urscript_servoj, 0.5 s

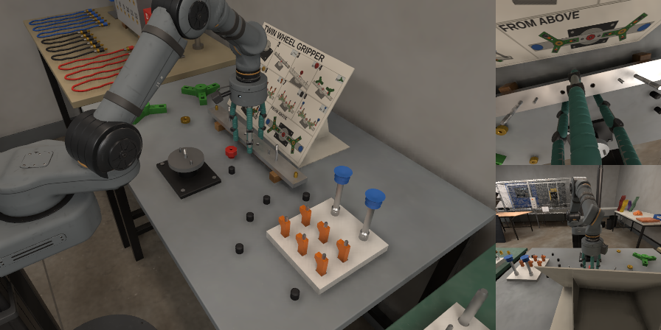R joints 26 -44 44 84 -16 60 -28, 610 66 890, 0 0 -100, 50 -87 0, 68. Torso joints 742. Base. Camera 106 -686 1523, 43 65 -63, 83 -56 0
servoj([0.4480, -0.7666, 0.7658, 1.4735, -0.2849, 1.0511, -0.4825])
rq_move(119)
set_torso([0.742])
set_base([0.000, 0.000, 0.0000])

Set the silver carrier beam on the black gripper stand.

servoj([0.4723, -0.8231, 0.6213, 1.5834, -0.2956, 1.0885, -0.4670])
rq_move(143)
set_base([0.000, 0.000, 0.0001])
